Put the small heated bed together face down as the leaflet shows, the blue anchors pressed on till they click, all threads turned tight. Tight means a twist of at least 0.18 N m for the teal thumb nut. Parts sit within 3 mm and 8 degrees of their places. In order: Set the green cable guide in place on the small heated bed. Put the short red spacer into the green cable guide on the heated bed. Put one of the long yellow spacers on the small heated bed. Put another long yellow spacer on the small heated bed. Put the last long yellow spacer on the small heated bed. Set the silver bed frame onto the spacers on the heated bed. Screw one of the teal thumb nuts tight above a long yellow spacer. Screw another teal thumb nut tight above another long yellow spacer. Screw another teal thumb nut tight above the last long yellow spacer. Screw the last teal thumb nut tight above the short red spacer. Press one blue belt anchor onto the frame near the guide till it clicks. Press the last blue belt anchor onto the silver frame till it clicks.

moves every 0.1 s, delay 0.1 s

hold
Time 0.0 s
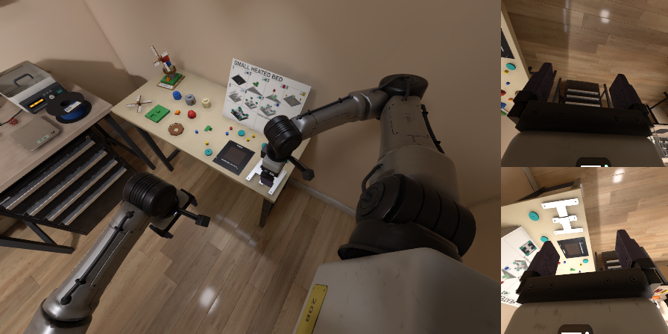C560 R518637324500600500448500415094e595587351 L448638286500600500448500414094e417601211 E441560

R498497499 L497494496
R497496499 L494484490
L493482489
R499499500
hold
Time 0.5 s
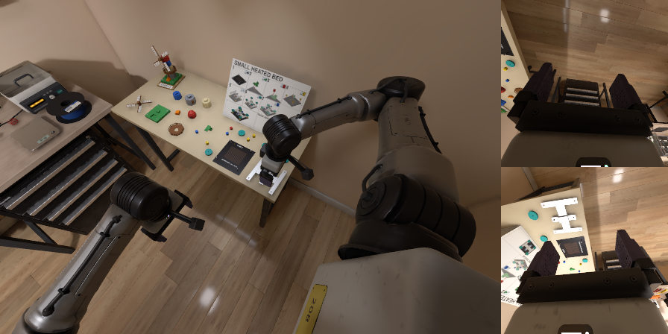C560 R517636323500600500448500415094e594588351 L446632282500600500448500414094e415598208 E441560

L500500500
hold
hold
hold
R492499503 L495497491
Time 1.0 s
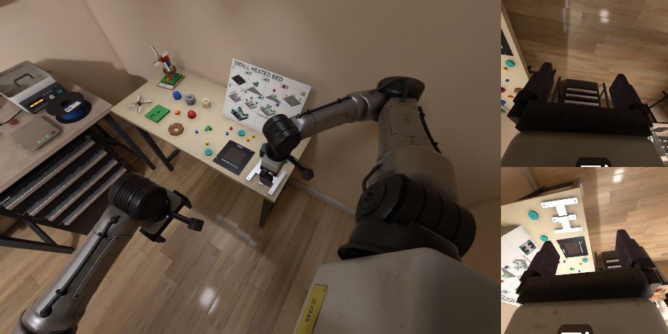C560 R517636323500600500448500415094e594588351 L446632282500600500448500414094e414598208 E441560

R484498505 L488493479e486488479
R479498504 L478494466e479482464
R480498503 L473497459e480487456
R482498501 L472500455
R482498499e477516502 L473501454
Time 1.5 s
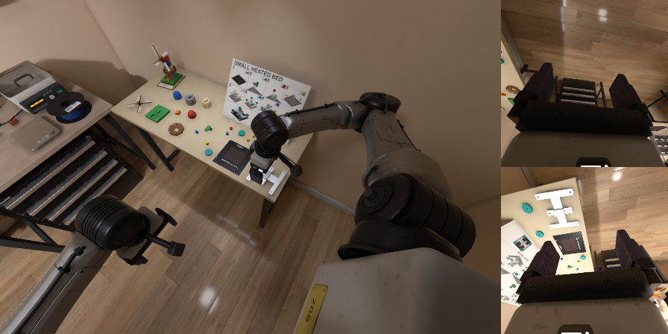C560 R509635325500600500448500415094e587600351 L437630268500600500448500414094e407593195 E441560

R481497497e477509504 L472500454
R482497496e477504505 L472500456
R483498493e477504504 L472500455
R484498491e477502504 L472500455
R483497489e476501504 L472500454
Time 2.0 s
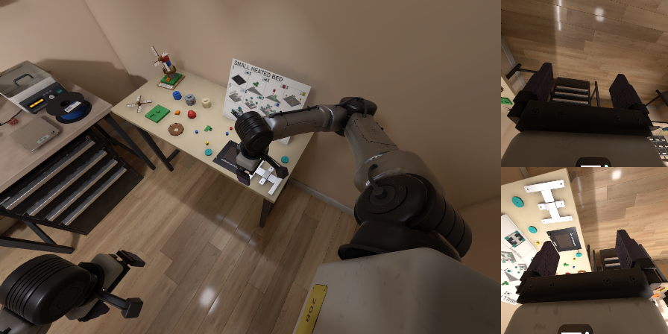C560 R500634323500600500448500415094e575605352 L422630243500600500448500414094e403592167 E441560

R483497489e476500504 L472500455
R484498487e476500504 L472500455
R485498485e476498504 L472500455
R486498483e476499503 L472500455
R486498483e475498502 L472500455
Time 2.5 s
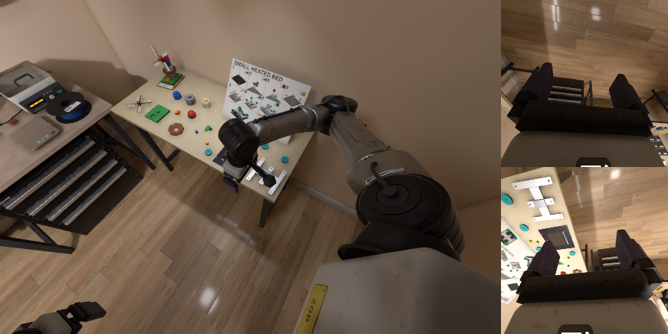C560 R491633316500600500448500415094e562605354 L407630220500600500448500414094e406588140 E441560

R486498482e474498501 L472500455
R486497481e474496501 L472500455
R487498481e474495501 L471500455
R488498480e473494500 L472500454
R489498479500499500500e474494500 L472500454
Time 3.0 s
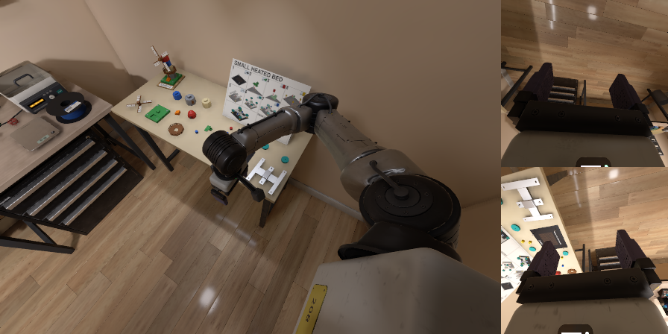C560 R484632306500600500448500415094e548604355 L393630196500600500448500414094e415583119 E441560

R489498479e474492499 L472500455
R489499480e475492499 L472500455
R490498480e474491498 L472500455
R491498480e475491497 L472500455
R491499480e475494495 L472500455
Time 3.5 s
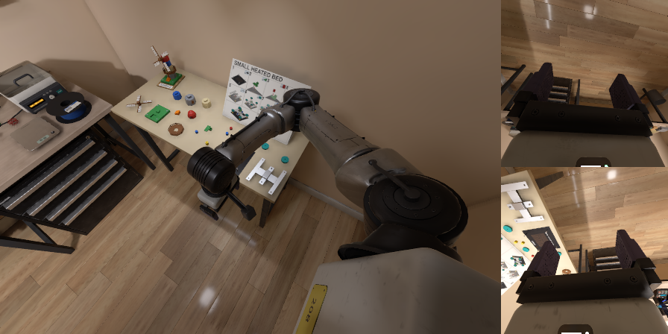C560 R479631295500600500448500414094e534600354 L378630172500600500448500414094e424578106 E441560

R491499481e476493495 L472500455
R492499481e477492495 L473500456
R493498483e479495494 L477500463
R494499484e482500493 L483500472
R496499490 L491500485
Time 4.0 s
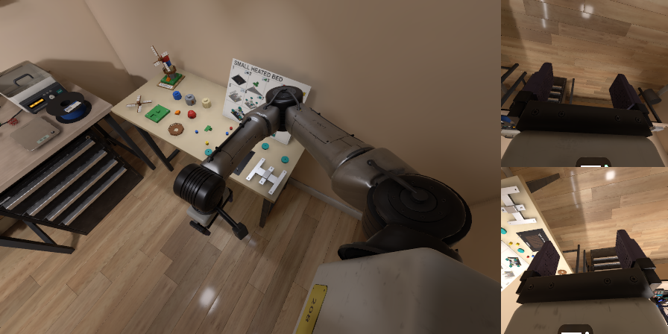C560 R474630285500600500448500414094e520596351 L364630149500600500448500414094e429575100 E441560

hold
hold
hold
hold
B500500497
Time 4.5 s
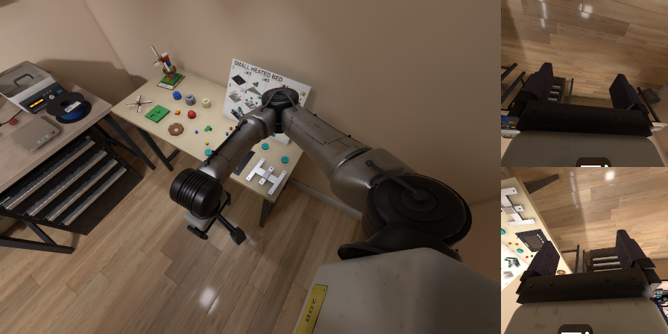C560 R474630284500600500448500414094e519596350 L363630147500600500448500414094e429575100 E441560

B500499490
B500498482
B500497475
B500496469
B500495462
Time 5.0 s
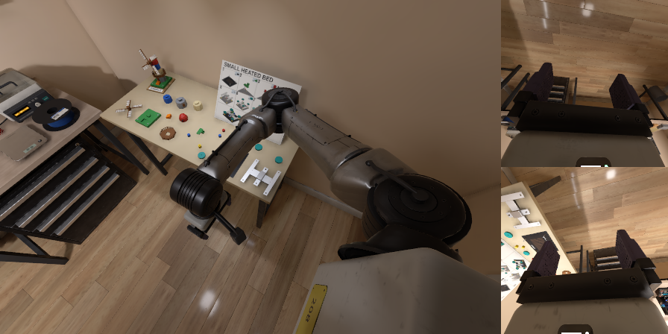C560 R479630286500600500447500415094e525596352 L365630152500600500446500416094e430575103 E441560

B501494455
B501493449
B501492444
B501491438
B502490433
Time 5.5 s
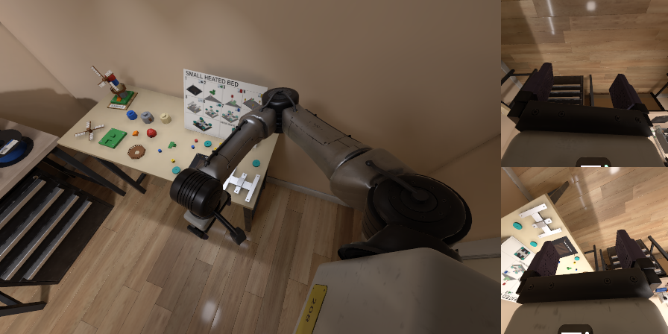C560 R480628288500600500445500416094e525594352 L364628156500600500445500417094e430572103 E441560

B503490428
B504489424
B504488421
B505488418
B507488416
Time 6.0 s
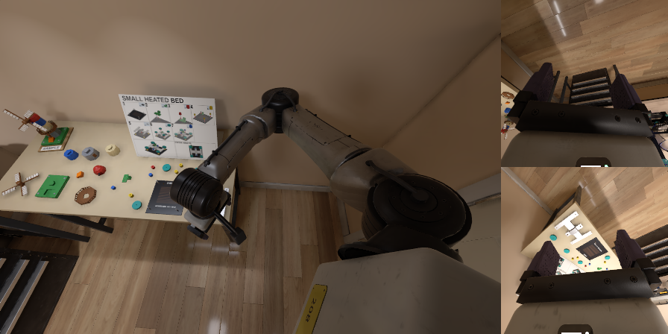C560 R479630284500600500446500416094e522596348 L364630151500600500446500416094e432575098 E441560

B508488414
B508488413
B508489413
B510489413
B511490414
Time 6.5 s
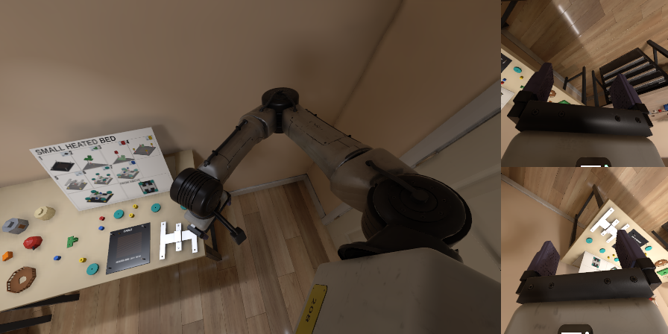C560 R479630288500600500442500418094e530596351 L359630161500600500442500419094e421575108 E441560

B511491415
B510492417
B510493420
B510494423
B510495426
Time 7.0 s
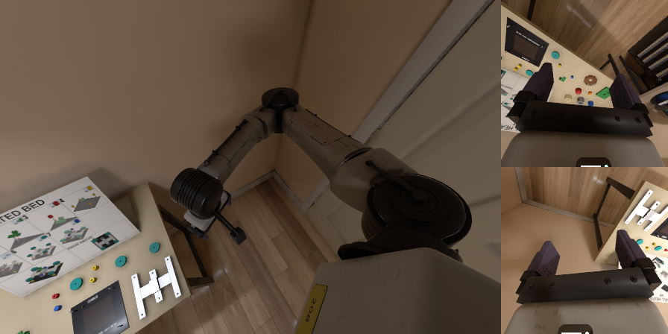C560 R476628287500600500445500416094e521595351 L360629156500600500445500417094e427573102 E441560

B510496431
B509497435
B508497441
B507498446
B506499452
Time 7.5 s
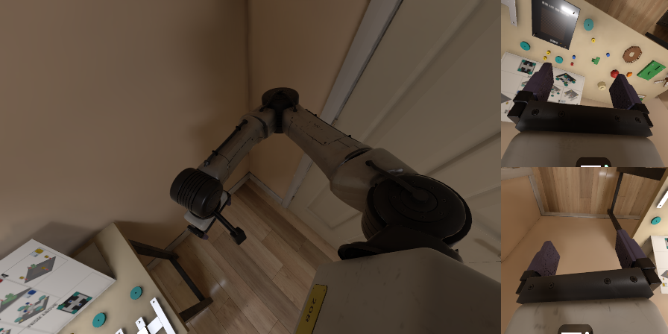C560 R477629286500600500447500415094e522595352 L363629153500600500446500416094e431574101 E441560

B505499459
B505499466
B504500472
B503500479
B501499486
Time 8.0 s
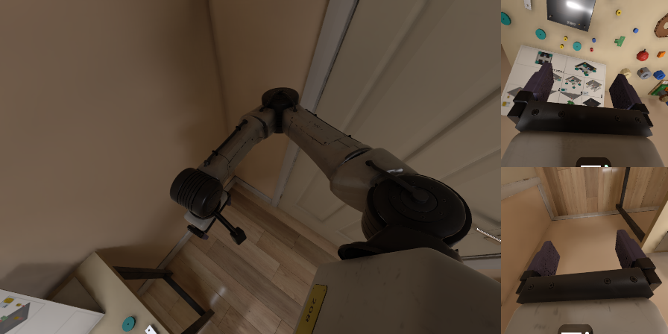C560 R477630283500600500448500415094e522596349 L365630148500600500448500415094e432575099 E441560

hold
hold
hold
hold
hold
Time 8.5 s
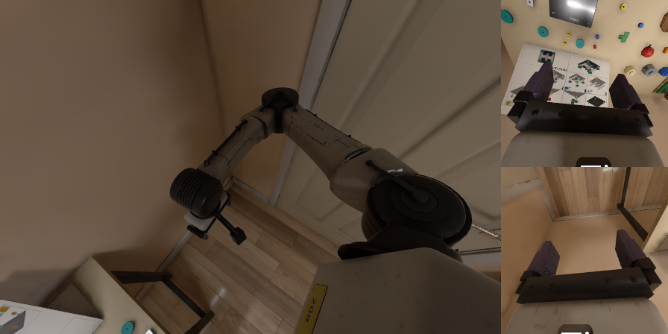C560 R476629284500600500448500415094e522595351 L364628149500600500448500415094e430573101 E441560

R500501500 L500501500
R500505500e500505500 L500504500e500504500
R500510500e500511500 L500510500e500511500
R500516500e500517500 L500517500e500518500
R500521500e500520500 L500522500e500520500
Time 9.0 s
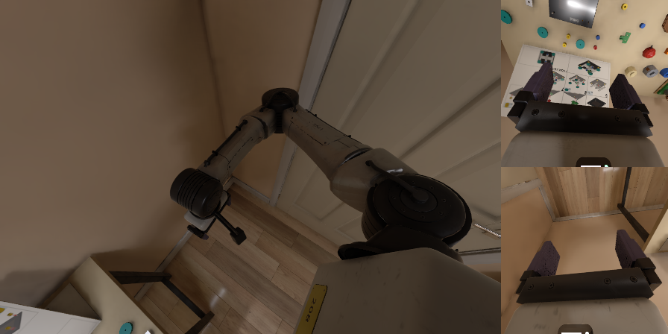C560 R478627284500600500449500414094e524593350 L368627147500600500448500414094e434572100 E441560

R500527500e501524500 L500526500e500523500
R500526500e501524500 L500525500e500523500
R500524500e501523500 L500525500e500522500
R500521500e500521500 L500521500e500521500
R500520500e500521500 L500520500e500521500
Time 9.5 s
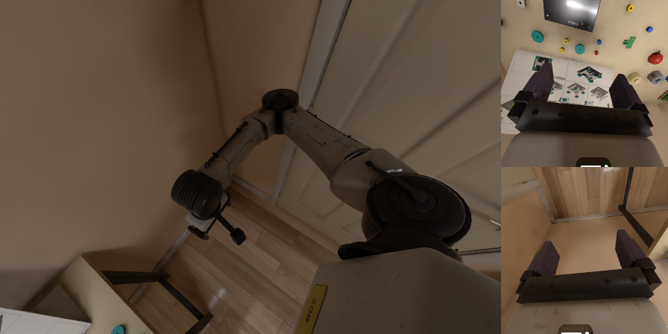C560 R478633285500600500448500415094e524597352 L366633149500600500448500415094e432575102 E441560

R500520500e500521500 L500520500e500521500
R500520500e500521500 L500520500e500521500
R500520500e500520500 L500520500e500521500
R500519500e500519500 L500519500e500519500
R500520500e500519500 L500520500e500519500
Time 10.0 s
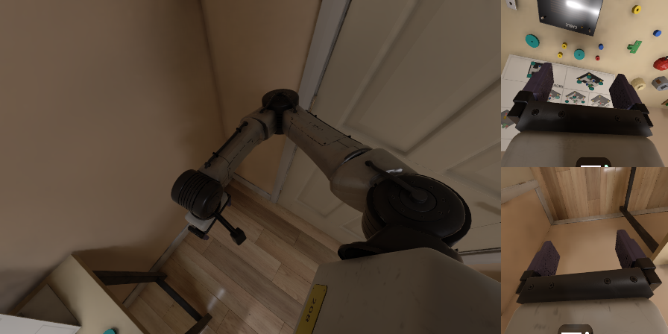C560 R476635282500600500449500414094e521600349 L366635145500600500449500414094e433578098 E441560

R500520500e500520500 L500520500e500519500
R500519500e500520500 L500519500e500520500
R500519500e500519500 L500519500e500519500
R500518500e500519500 L500519500e500519500
R500519500e500519500 L500519500e500519500
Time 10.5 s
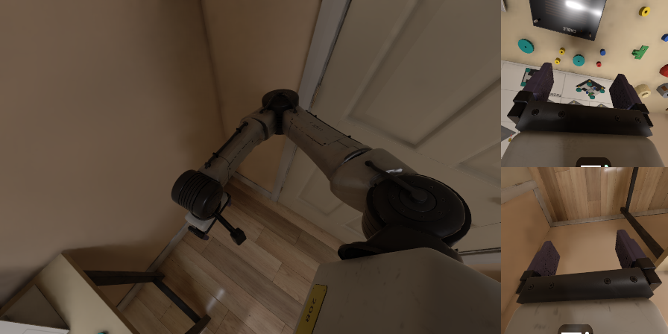C561 R475633282500600500448500415094e521598348 L363633147500600500448500415094e428576099 E441560

R500517500e499518500 L500517500e500519500
R500513500e498516501 L500513500e500518499
R500507500 L500506500e500511500
R500502500
hold
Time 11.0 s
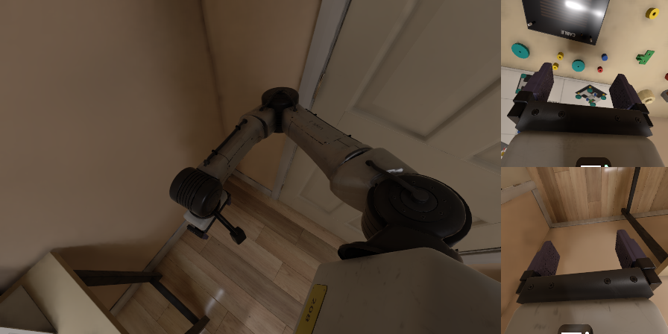C561 R476629284500600500448500415094e522595351 L365629149500600500448500415094e430574101 E441560

hold
hold
L500501500
E507499
E523497
E547494
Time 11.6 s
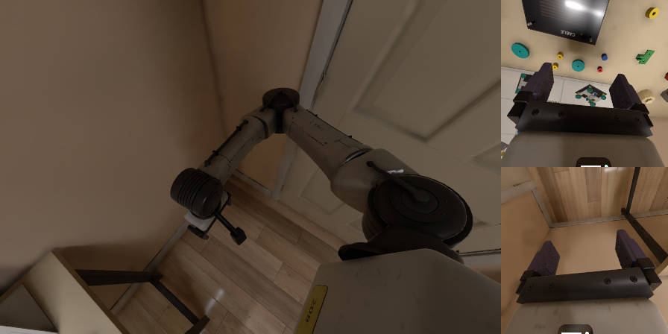C561 R477630284500600500447500415094e523596351 L364630149500600500447500415094e430574101 E442560

E574491
E601488
E625486
E645483
E661481
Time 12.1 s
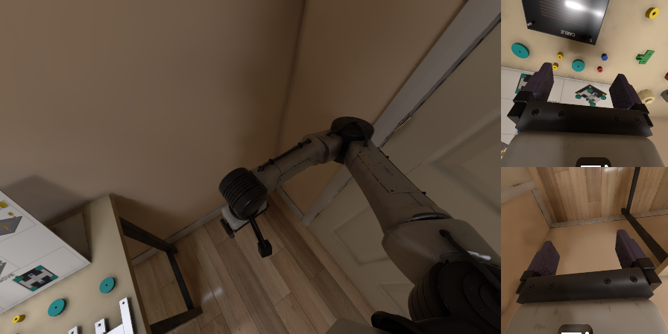C558 R501630284500600500419500441094e569596327 L346630201500600500419500441094e388575132 E469557

E673480
E680479
E681479
E677479
E667480
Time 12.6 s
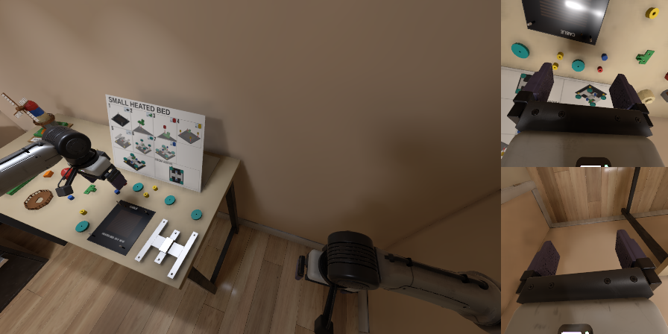C551 R542631268500600500404500527094e618598243 L381631338500600500404500527094e353576262 E521551

E653482
E634484
E612487
E586490
E558493
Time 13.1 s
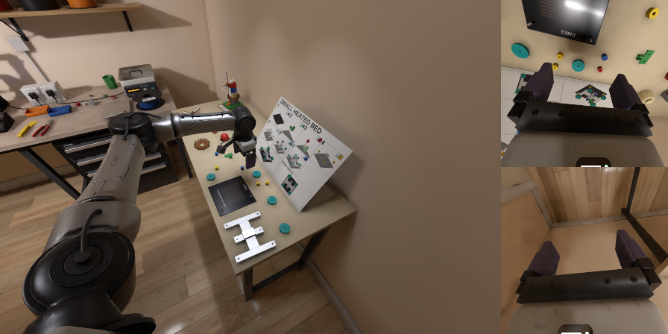C546 R556635226500600500451500587094e591601153 L493635390500600500452500587094e419580356 E564546

hold
hold
hold
hold
hold
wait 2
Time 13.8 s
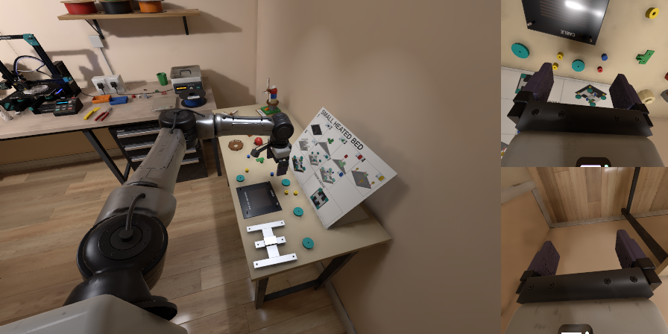C545 R555634216500600500470500595094e574600138 L526634389500600500470500595094e447579371 E573545

L497500511500510500460
L493500523500521500460
L489500534500530500460
L487500540500537500500
L486502543500540500460
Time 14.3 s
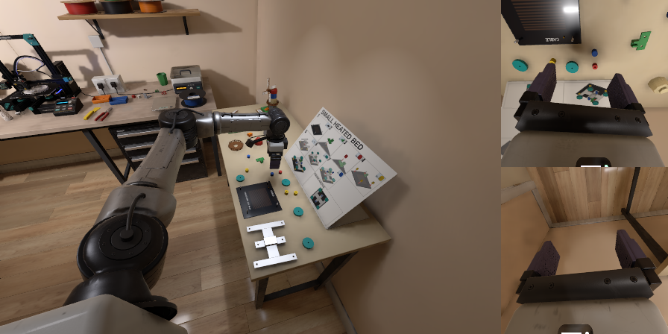C545 R555634216500600500470500595094e574600138 L523634399500600500503500600081e447579371 E573545

L487506543501541500460
L488514540501541500463
L489523536501541500500
L491533528500541500500
L494538519500540500500
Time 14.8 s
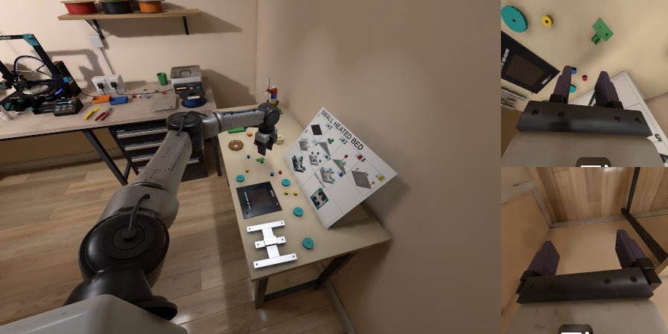C545 R555634216500600500470500595094e574600138 L516641420500600500569500572036e451581371 E573545

L498535510501533500500
L499529504501525500500
L500520502501514500500
L500514501
L500509500
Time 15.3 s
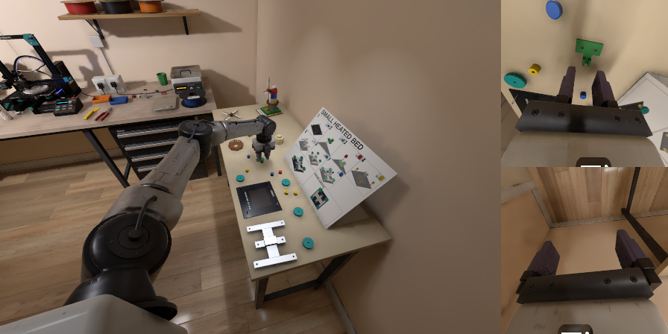C545 R555634216500600500470500595094e574600138 L515656424500600500594500535030e457588370 E573545

L500506499
L500504500
hold
L500501500
L500501500
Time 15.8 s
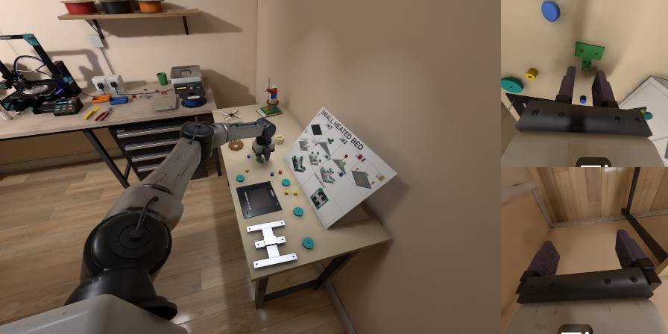C545 R555634216500600500470500595094e574600138 L515658424500600500594500535030e458589370 E573545

hold
hold
hold
L500503501
L500507502499499500500e505500499
L500510502
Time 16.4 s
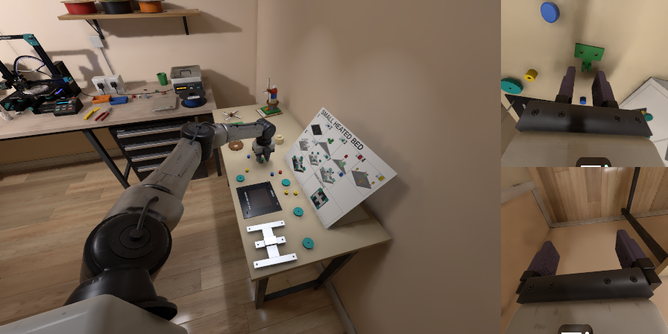C545 R555634216500600500470500595094e574600138 L515660424500600500594500535030e458590370 E573545

L501511501
L500509500
L500505500
L500502500
L500501500
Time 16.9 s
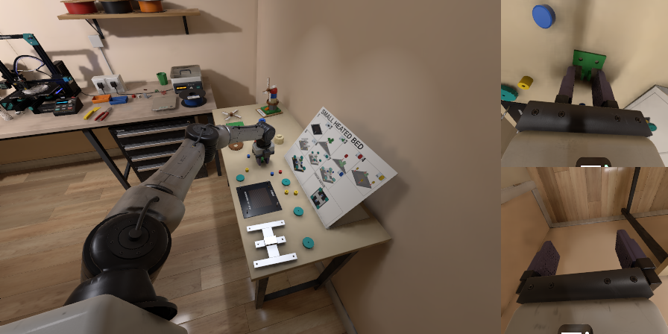C545 R555633216500600500470500595094e575600138 L515663425500600500593501536030e461591370 E573545

hold
L500500500500500500470
hold
hold
hold
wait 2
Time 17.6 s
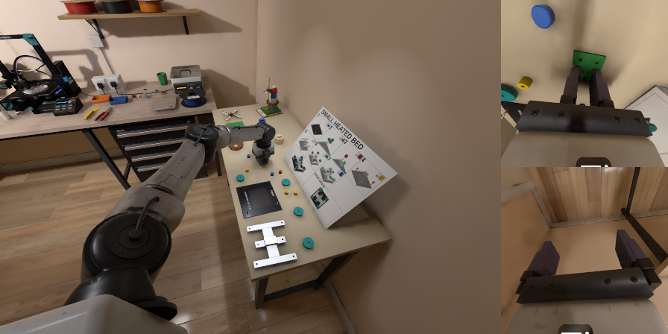C545 R555634216500600500470500595094e575600138 L515664425500600500593501536017e461591370 E573545

hold
hold
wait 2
L500489500500491500500
L500478498500480500500
L503470490500471500500
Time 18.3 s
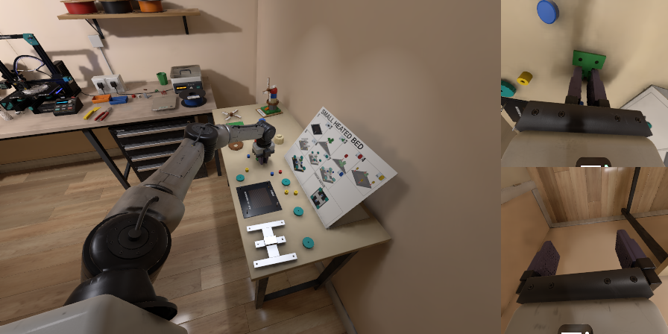C545 R555633216500600500470500595094e575600138 L515661424500600500590500544013e461590370 E573545

L507469480500465500500
L510476469500462500500
L512486462500461500500
L514494458499461500500
L514498457499461500500
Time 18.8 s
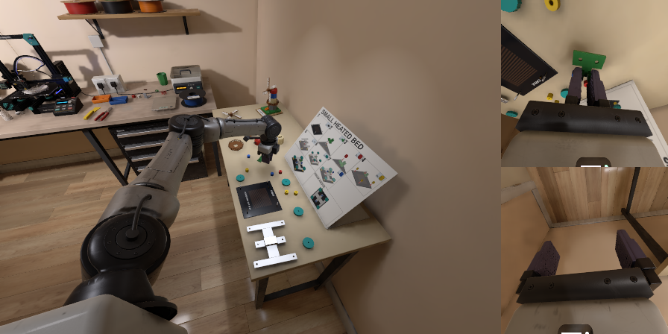C545 R555634216500600500470500595094e575600138 L520649411500600501545500589013e451583371 E573545

L514500457499461500500
L513501459499462500500
L511504467499468500500
L508506476499475500500e502498500
L505508488500486500500
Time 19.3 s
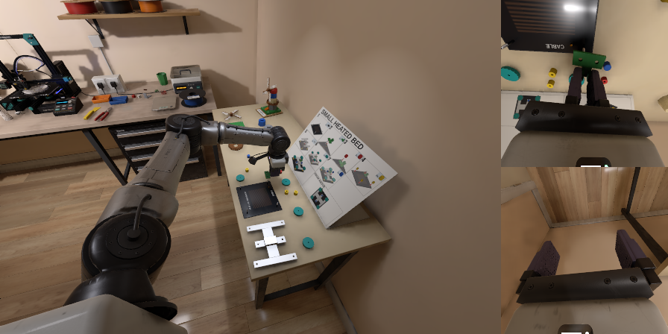C545 R555634216500600500470500595094e575600138 L526650391500600500483500599013e449583371 E573545

L502508496
L500507500
L499504500
hold
hold
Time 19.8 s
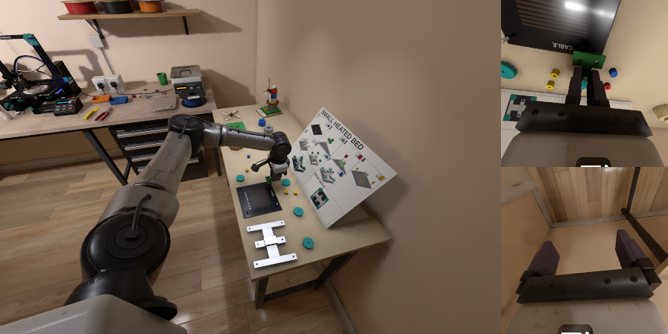C545 R555634216500600500470500595094e574600138 L527653389500600500476500597013e451584371 E573545

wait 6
L500501500
L500504500500499499500
L500506500
L500506500
L500505500
